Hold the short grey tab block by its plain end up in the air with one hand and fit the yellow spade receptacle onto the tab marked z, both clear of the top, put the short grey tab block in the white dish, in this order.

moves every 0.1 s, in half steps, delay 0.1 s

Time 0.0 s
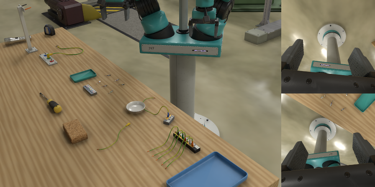C532 R464617598500600500403500526094 L557635579500600500403500526094

hold
R504504495
R508508488500502500460
R517516475499502502460
R528526461497504500467
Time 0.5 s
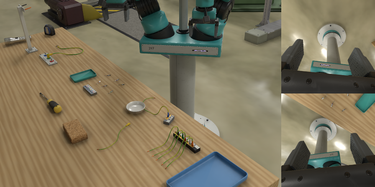C532 R465618596500600500404500527081 L557635579500600500403500526094

R540536445496506502500
R549546431496506502500
R553550427496506502500
R551548425496508502500
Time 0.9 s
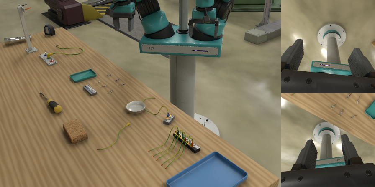C532 R474627584499600498405500531052 L557635579500600500403500526094

R552548424493508502500
R555552421493508502500
R555552421496508502500
R555552421496506502500
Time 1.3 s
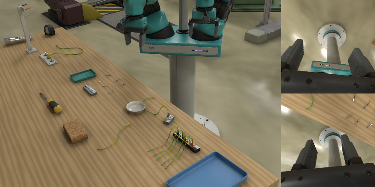C532 R486638567497600494407500536052 L557635579500600500403500526094

R555552421493506502500
R556552419493508502500
R556552419495508503500
R556554419495508503500
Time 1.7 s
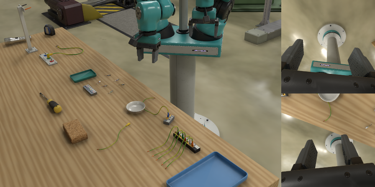C532 R498649549495599491409499542052 L557635579500600500403500526094

R555552421494508500500
R556552419494508500500
R554552422493508502500
R550552427495506503500
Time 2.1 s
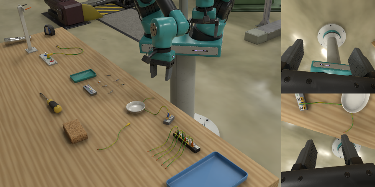C532 R511661532493599488412500547052 L557635579500600500403500526094

R541554437496506502500
R531560445496504502500
R521558457496504502500
R511554472
